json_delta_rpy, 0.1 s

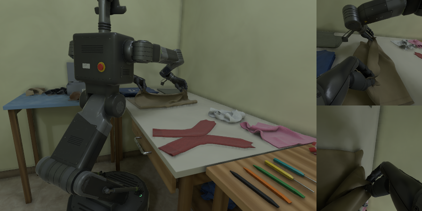R 569 -280 878, -50 -64 -59, 84 -52 -15, 1, tips 15 36 125, 20 51 126, 5 52 125, -12 47 121, -27 49 109. L 383 -19 899, -43 -56 -71, -81 58 3, 2, tips 15 -36 125, 22 -52 126, 5 -53 126, -13 -48 123, -28 -49 109. Base. Camera -771 -694 1139, 87 41 -26, 43 -90 4

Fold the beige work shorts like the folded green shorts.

{"right": {"position": {"x": 1.2, "y": 1.4, "z": -1.0}, "grip": 0.00}, "left": {"position": {"x": 1.0, "y": 1.6, "z": -1.5}, "rotation": {"roll": -0.2, "pitch": 0.2, "yaw": -0.3}, "grip": 0.00}}
